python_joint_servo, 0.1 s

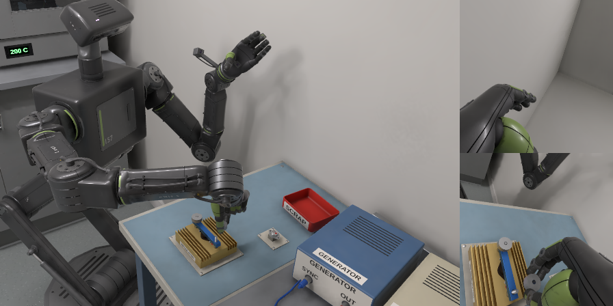R joints 100 34 -90 59 130 -92 -79, 537 -181 96, 0 -1 -100, -31 95 -1, 17, tips 14 30 124, 25 62 125, 6 63 125, -10 42 56, -22 42 51. L joints 35 15 1 138 32 -36 70, 418 144 393, 44 -83 33, -48 -53 -69, 96, tips 15 12 123, 21 -106 124, 4 -106 125, -13 -107 122, -28 -104 102. Torso joints 296. Base. Camera 861 -874 756, -35 78 -52, 90 44 5
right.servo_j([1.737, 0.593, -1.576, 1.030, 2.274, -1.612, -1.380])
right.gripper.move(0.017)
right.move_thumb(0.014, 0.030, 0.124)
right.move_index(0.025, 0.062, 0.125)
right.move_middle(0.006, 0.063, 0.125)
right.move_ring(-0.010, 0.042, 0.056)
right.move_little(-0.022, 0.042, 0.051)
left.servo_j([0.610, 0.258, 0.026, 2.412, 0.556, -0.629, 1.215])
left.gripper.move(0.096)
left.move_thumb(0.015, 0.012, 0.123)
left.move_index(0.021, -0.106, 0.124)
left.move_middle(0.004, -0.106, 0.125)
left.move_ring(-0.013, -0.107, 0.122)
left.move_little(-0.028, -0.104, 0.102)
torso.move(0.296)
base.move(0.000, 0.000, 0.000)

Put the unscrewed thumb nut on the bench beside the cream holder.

right.servo_j([1.761, 0.694, -1.619, 1.271, 2.209, -1.295, -0.964])
right.gripper.move(0.002)
right.move_thumb(0.016, 0.053, 0.116)
right.move_index(0.021, 0.048, 0.121)
right.move_middle(0.006, 0.052, 0.120)
right.move_little(-0.021, 0.041, 0.052)
left.servo_j([0.612, 0.258, 0.026, 2.411, 0.556, -0.630, 1.215])
